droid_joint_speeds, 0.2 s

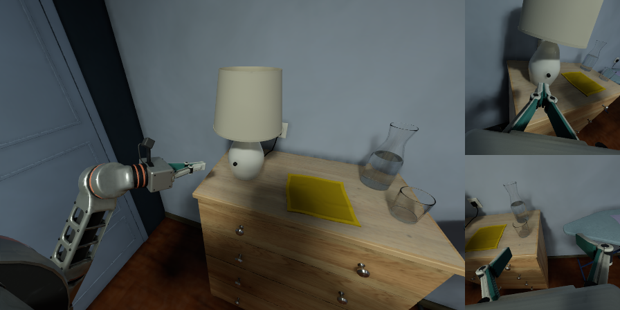R joints -30 55 63 142 -132 82 -11, 450 -505 198, 89 7 -45, 11 -99 6, 144. L joints 4 28 16 138 -148 80 -28, 545 304 133, 85 -45 -27, -46 -89 3, 0. Torso joints 305. Camera 128 32 466, 80 30 -51, 35 -94 0

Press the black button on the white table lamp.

[0.00, 0.00, 0.00, 0.00, 0.00, 0.00, 0.01, 0.00, -0.27, -0.81, -0.47, -0.28, -0.31, -1.15, -0.25, 1.00, 0.000]
